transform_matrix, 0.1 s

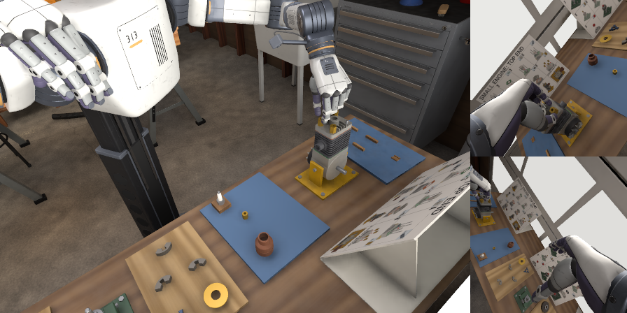R 292 -344 495, 0 0 -100, 100 0 0, 96, tips 15 -12 123, 21 106 124, 4 106 125, -13 107 122, -28 104 102. L 557 61 224, -1 1 -100, -61 79 1, 10, tips 15 -29 125, 15 -64 126, 7 -44 69, -10 -41 63, -22 -40 55. Base. Camera 659 -577 668, -37 65 -67, 91 41 -10
right matrix: 0.001 1.000 0.002 0.292 1.000 -0.001 0.000 -0.344 0.000 0.002 -1.000 0.495; gripper: 0.096; thumb: 0.015 -0.012 0.123; index: 0.021 0.106 0.124; middle: 0.004 0.106 0.125; ring: -0.013 0.107 0.122; little: -0.028 0.104 0.102
left matrix: -0.789 -0.615 -0.008 0.557 -0.615 0.789 0.010 0.061 0.000 0.013 -1.000 0.224; gripper: 0.010; thumb: 0.015 -0.029 0.125; index: 0.015 -0.064 0.126; middle: 0.007 -0.044 0.069; ring: -0.010 -0.041 0.063; little: -0.022 -0.040 0.055
base: 0.000 0.000 0.000

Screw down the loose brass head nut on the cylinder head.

right matrix: 0.001 1.000 0.002 0.292 1.000 -0.001 -0.001 -0.344 -0.001 0.002 -1.000 0.495
left matrix: -0.408 -0.913 -0.005 0.557 -0.913 0.408 0.010 0.061 -0.007 0.009 -1.000 0.222; thumb: 0.015 -0.030 0.125; middle: 0.006 -0.044 0.073; ring: -0.010 -0.041 0.065; little: -0.021 -0.039 0.059
base: 0.000 0.000 0.001
